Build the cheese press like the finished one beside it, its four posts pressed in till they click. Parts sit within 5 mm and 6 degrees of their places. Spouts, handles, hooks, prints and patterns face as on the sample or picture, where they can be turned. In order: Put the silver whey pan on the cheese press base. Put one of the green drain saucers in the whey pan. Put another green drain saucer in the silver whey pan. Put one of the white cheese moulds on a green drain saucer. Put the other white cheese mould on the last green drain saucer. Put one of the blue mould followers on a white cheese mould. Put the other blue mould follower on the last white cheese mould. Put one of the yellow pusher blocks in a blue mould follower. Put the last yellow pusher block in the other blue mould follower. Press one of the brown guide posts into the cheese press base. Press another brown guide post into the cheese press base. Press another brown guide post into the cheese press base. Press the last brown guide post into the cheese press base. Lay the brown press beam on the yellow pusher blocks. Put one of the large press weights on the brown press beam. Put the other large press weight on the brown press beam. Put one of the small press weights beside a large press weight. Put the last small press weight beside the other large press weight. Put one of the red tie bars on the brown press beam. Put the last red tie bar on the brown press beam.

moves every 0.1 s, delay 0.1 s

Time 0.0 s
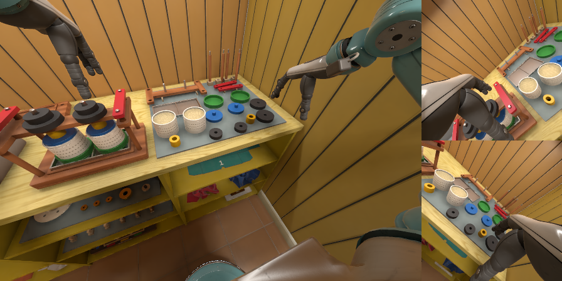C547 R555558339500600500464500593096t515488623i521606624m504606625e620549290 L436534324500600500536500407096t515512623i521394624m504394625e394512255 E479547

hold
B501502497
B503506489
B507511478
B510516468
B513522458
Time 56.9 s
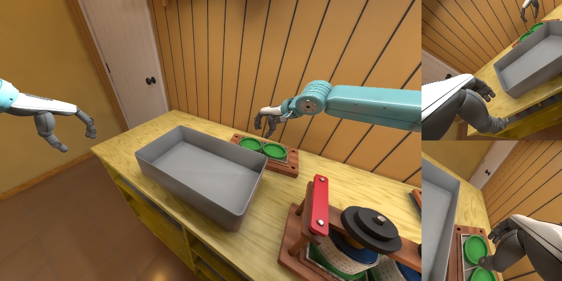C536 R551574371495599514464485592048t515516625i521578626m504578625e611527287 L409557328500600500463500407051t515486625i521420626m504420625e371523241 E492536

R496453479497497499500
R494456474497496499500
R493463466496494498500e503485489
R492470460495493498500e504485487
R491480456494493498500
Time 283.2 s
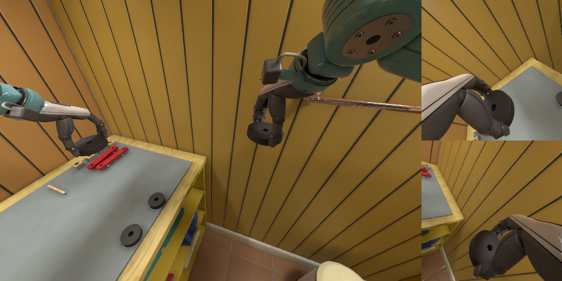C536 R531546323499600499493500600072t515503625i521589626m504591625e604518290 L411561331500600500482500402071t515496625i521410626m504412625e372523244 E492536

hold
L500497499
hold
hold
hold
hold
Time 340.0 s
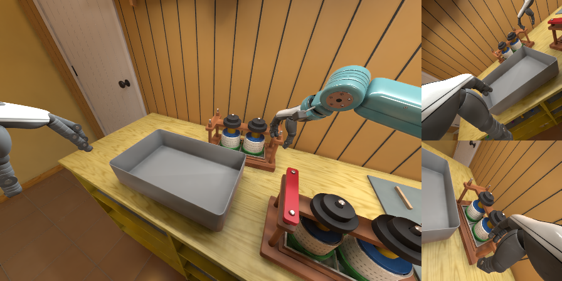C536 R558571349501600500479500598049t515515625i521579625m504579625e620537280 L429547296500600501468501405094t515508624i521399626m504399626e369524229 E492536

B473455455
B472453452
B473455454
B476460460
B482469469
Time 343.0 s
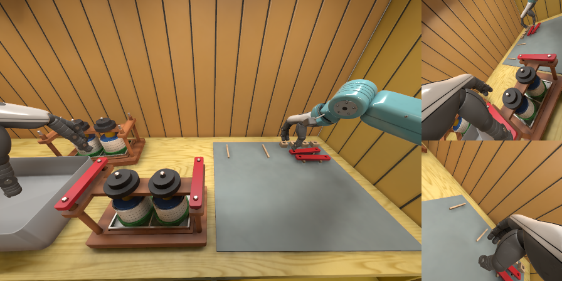C536 R574580356500600500485500599037t516522624i521574625m504575625e623541275 L429547296500600501468501405094t515508624i521399626m504399626e368524229 E492536

R542523517501504500500t500496501i500501501m500500501
R542522517501505500500
R542522517500505500500
R542523517500504499500e498502503
R542523517501504499500
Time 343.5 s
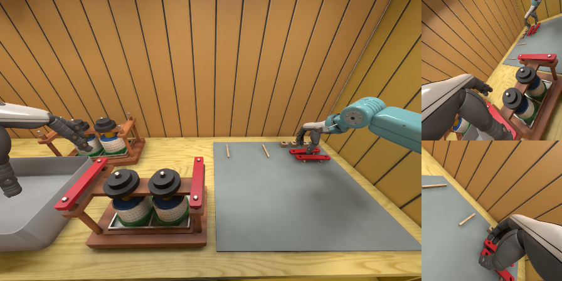C536 R597592365499600499493500600038t515521625i521573626m504574626e624545273 L429547296500600501468501405094t515508624i521399626m504399626e368524229 E492536

R541521517501504500500
R538521515500504500500
R530516513500503500500
R521511509500503499500
R511506504
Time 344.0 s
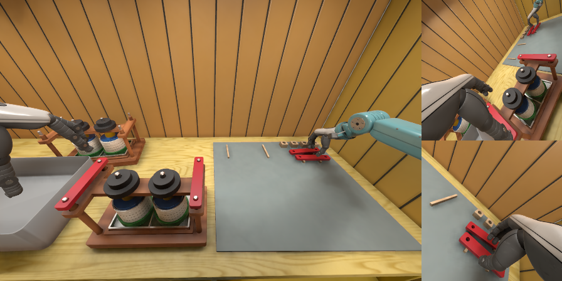C536 R617603373499600499500501600038t515520625i521573626m504574626e621548278 L429547296500600501468501405094t515508624i521399626m504399626e368524229 E492536

R503502501
R500500500501500500500
hold
hold
hold
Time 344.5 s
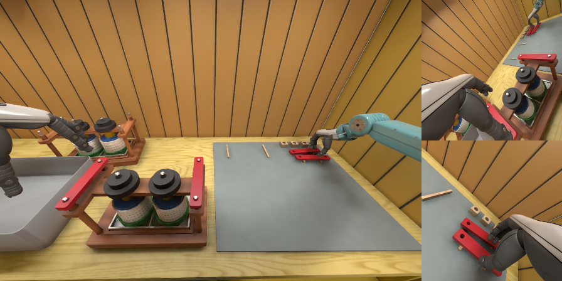C536 R620605375500600500501500600038t515520625i521573626m504574626e621549279 L429547296500600501468501405094t515508624i521399626m504399626e368524229 E492536

hold
hold
R499500501
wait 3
R500509499
R499517498
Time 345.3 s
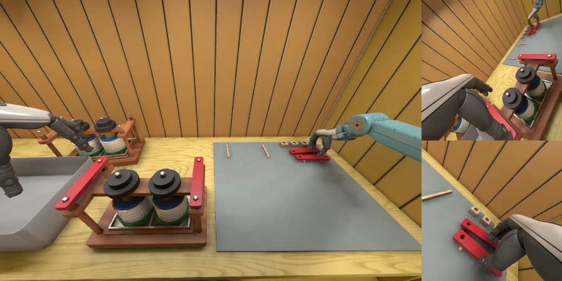C536 R619605375500600500501500600038t515520625i521573626m504574626e621549279 L429547296500600501468501405094t515508624i521399626m504399626e368524229 E492536

R499519498499499500500
R500517499
R500514500
R500511500t500504500i500496500m500496500
R500506501t500506500i500493500m500494500
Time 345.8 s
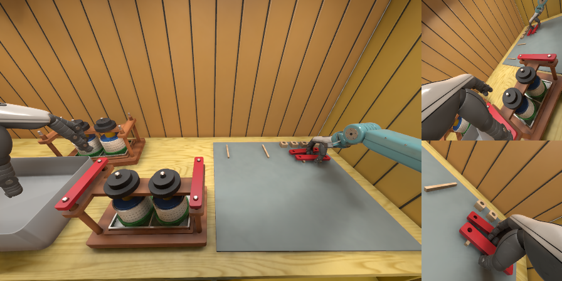C536 R619614374500600500500500600038t515520625i521573626m504573626e620552280 L429547296500600501468501405094t515508624i521399626m504399626e368524229 E492536

R500504502t500506500m500494500
Rt500505500i500493500m500495500
Rt500502500i500493500m500496501
Ri500498499m500501500
Rt501513497i500493498m500498499
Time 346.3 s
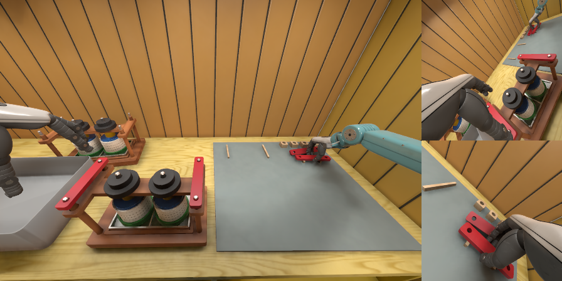C536 R619614375500600500500500600024t515525625i521564626m504564626e619553280 L429547296500600501468501405094t515508624i521399626m504399626e368524229 E492536

Rt502525492i499486495m500495497
Rt503532488i499481493m500491496
Rt503530489
Rt503530489i499480493m501490497
hold
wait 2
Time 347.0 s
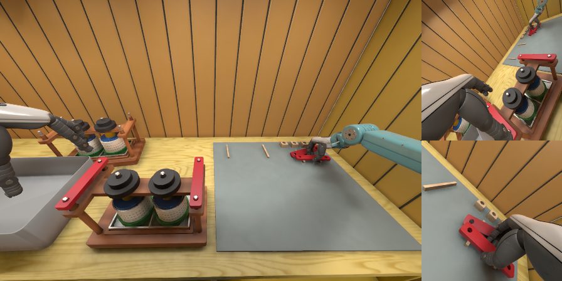C536 R619614375500600500500500600021t515527624i521564626m504564625e619553280 L429547296500600501468501405094t515508624i521399626m504399626e368524229 E492536

R500496500
R499489499
R496480498500498500500
R490474495500494500500
R480469490500489501500
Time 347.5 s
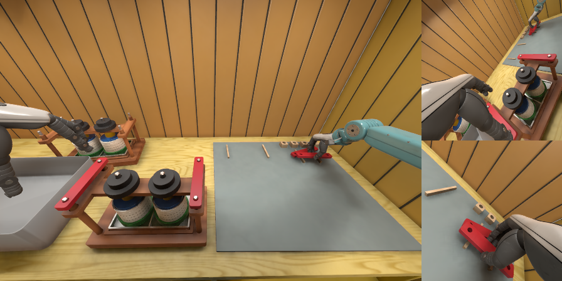C536 R618609374500600500498500600021t515528624i521564626m504564625e620551279 L429547296500600501468501405094t515508624i521399626m504399626e368524229 E492536

R472467486500485501500e509487488
R469465484500483500500e508487488
R468465483500482500500e506490491
R468465483499482500500e503491495
R468466484499482500500
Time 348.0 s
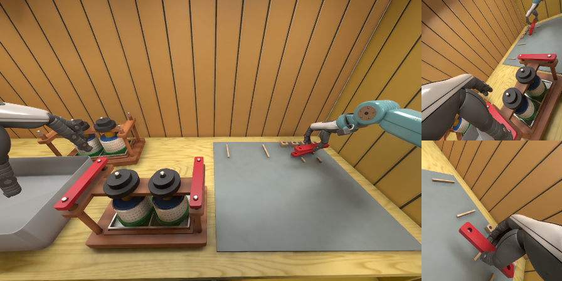C536 R603591366500600500470500595021t515528624i521564626m504564625e624545274 L429546296500600501468501405094t515508624i521399626m504399626e368524229 E492536

R467465484500482501500
R467465484500482501500
R468465484499482500500
R468466484499482500500
R469467484500483501500
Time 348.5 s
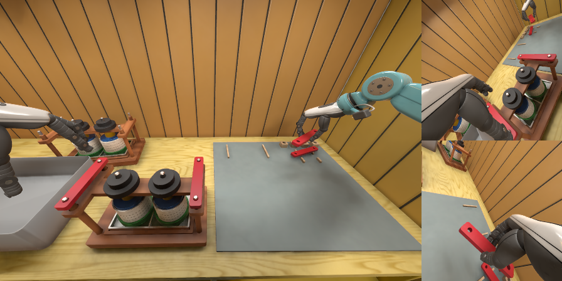C536 R586572358501600500440500580021t515528624i521564626m504564625e624541274 L429547296500600501468501405094t515508624i521399626m504399626e368524229 E492536

R471468485500484501500
R478475489500488500500
R484483492499491500500
R492491496
R497497499
